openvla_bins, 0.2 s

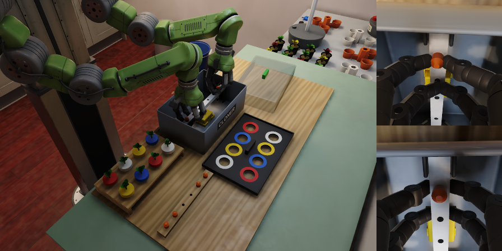R 7 -23 996, 5 71 71, -82 -38 44, 13, tips 18 -13 145, 18 16 145, -18 15 145, -18 -14 145. L 109 -139 1080, -10 80 59, 82 40 -41, 7, tips 18 9 144, 18 -14 145, -18 -3 146, -18 6 145. Base. Camera 774, -3 -71 -71

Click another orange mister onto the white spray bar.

129 121 121 128 128 128 1 128 128 128 128 128 129 128 128 128 128 128 128 129 121 121 128 128 128 0 128 128 128 128 128 128 128 128 128 128 128 128 128 128 128
